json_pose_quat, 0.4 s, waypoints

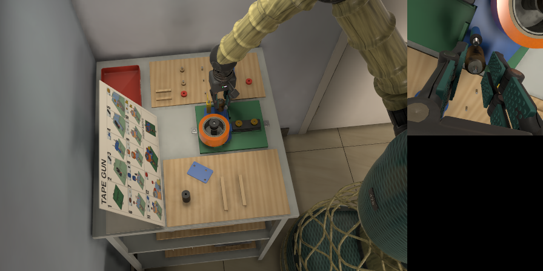R 578 -445 94, 1 0 -100, 98 18 1, 30. Base. Camera 682 320 1286, -2 -46 -89, -100 7 -1
{"arm": {"position": [0.578, -0.445, 0.094], "rotation": [0.004, 0.641, 0.768, 0.001], "gripper": 0.030}, "base": [0.000, 0.000, 0.000]}

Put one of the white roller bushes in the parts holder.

{"arm": {"gripper": 0.008}}
